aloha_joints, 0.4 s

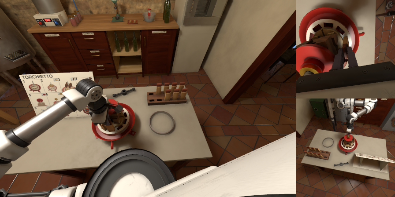R joints -82 94 87 138 86 89 49, 558 77 189, 1 1 -100, -97 25 0, 13. Torso joints 687. Base. Camera 242 -25 693, 60 -21 -77, -33 -95 0
[-1.436, 1.639, 1.515, 2.401, 1.494, 1.561, 0.856, 0.11, 0.687, 0.000, 0.000, 0.000]

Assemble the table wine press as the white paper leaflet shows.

[-1.421, 1.686, 1.409, 2.384, 1.385, 1.601, 0.848, 0.11, 0.687, 0.000, 0.000, 0.000]
